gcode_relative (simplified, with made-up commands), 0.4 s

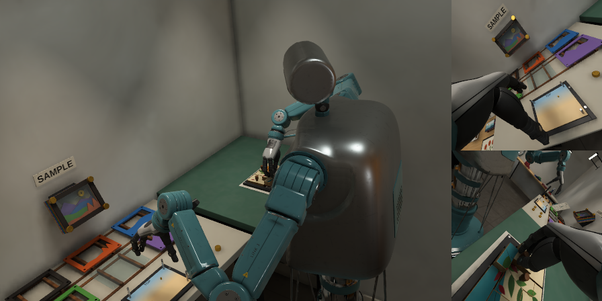R 350 -342 914, 2 7 -100, 18 98 7, 7, tips 16 35 125, 24 56 126, 6 58 126. L 441 324 1008, 0 0 -100, -100 0 0, 96, tips 15 12 123, 21 -106 124, 4 -106 125. Base. Camera -232 1079 1787, 43 -79 -44, -90 -43 -11

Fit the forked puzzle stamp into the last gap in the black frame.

T1 G91 G1 X0.0 Y-0.2 Z-10.5 A0.0 B0.0 C0.0 S0.0
